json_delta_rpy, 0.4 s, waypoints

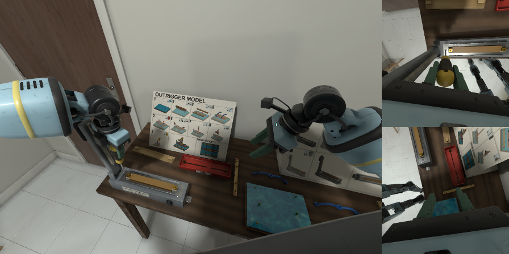R 391 -275 271, 22 41 -88, 88 -47 1, 50. L 494 176 227, 7 14 -99, -67 -73 -14, 33. Base. Head -10 41. Camera 107 -15 642, 74 -14 -66, -18 -98 0

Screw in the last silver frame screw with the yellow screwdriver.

{"right": {"position": {"x": 0.2, "y": 0.1, "z": 0.0}, "grip": 0.55}, "left": {"position": {"x": 3.0, "y": 1.7, "z": -2.0}, "rotation": {"roll": 0.4, "pitch": 7.9, "yaw": -51.3}, "grip": 0.00}, "base": {"forward": -0.1, "left": 0.1, "turn_left": 0.0}, "head": {"pan": -0.1, "tilt": -0.1}}
